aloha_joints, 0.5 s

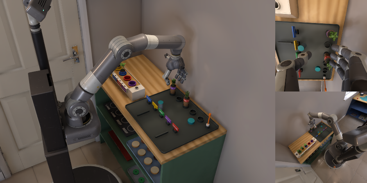R joints 1 37 17 74 -34 82 -16, 699 115 185, 3 1 -100, 99 16 3, 61, tips 0 -43 176, 30 41 178, 0 41 178, -30 41 178. Torso joints 741. Base. Camera -47 -1231 1309, 27 73 -62, 94 -35 0
[0.012, 0.642, 0.300, 1.292, -0.598, 1.430, -0.276, 0.40, 0.000, -0.043, 0.176, 0.030, 0.041, 0.178, 0.000, 0.041, 0.178, -0.030, 0.041, 0.178, 0.741, 0.000, 0.000, 0.000]

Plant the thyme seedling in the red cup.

[0.085, 0.797, 0.269, 1.042, -0.657, 1.550, -0.462, 0.41, 0.000, -0.044, 0.176, 0.030, 0.041, 0.178, 0.000, 0.042, 0.178, -0.030, 0.042, 0.178, 0.742, 0.000, 0.000, 0.000]
